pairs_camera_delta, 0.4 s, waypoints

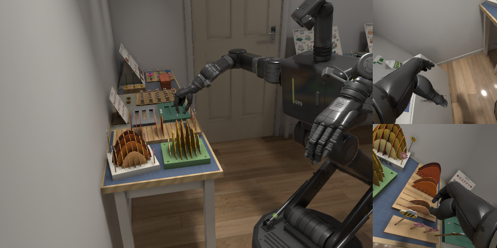R -23 -62 1452, -15 91 38, -99 -11 -11, 4, tips 15 33 124, 16 60 126, 6 44 74, -10 41 66, -21 39 59. L 363 63 803, 6 91 40, 87 -24 43, 96, tips 15 12 123, 21 -106 124, 4 -106 125, -13 -107 122, -28 -104 102. Base. Camera 629, -5 -91 -40

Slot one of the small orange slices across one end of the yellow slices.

R: position x=+0 y=+40 z=+17 rotation rx=+0.4 ry=-0.1 rz=+0.6 grip=-1 thumb thumb_x=+0 thumb_y=+0 thumb_z=+0 index index_x=+0 index_y=+0 index_z=+0 middle middle_x=+0 middle_y=+0 middle_z=+0 ring ring_x=+0 ring_y=+0 ring_z=+0 little little_x=+0 little_y=+0 little_z=+0 | L: position x=+0 y=+0 z=+0
